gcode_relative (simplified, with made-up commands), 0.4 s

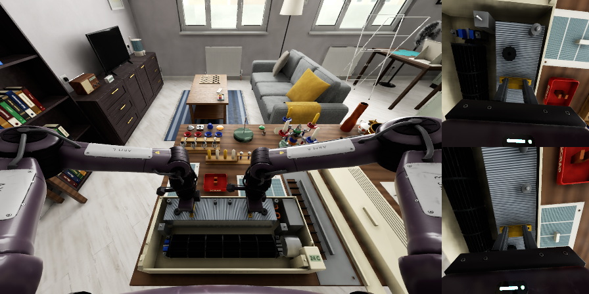R 398 -120 135, 0 0 -100, 100 0 0, 29. L 399 122 136, 0 0 -100, 100 -1 0, 29. Base. Head 0 45. Camera 138 0 755, 70 0 -71, 0 -100 0

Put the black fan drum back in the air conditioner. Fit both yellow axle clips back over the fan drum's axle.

T1 G91 G1 X-6.8 Y-5.4 Z47.5 A0.0 B0.2 C0.0 S0.5
T2 G91 G1 X-6.0 Y5.1 Z46.4 A-0.1 B0.1 C0.0 S0.1
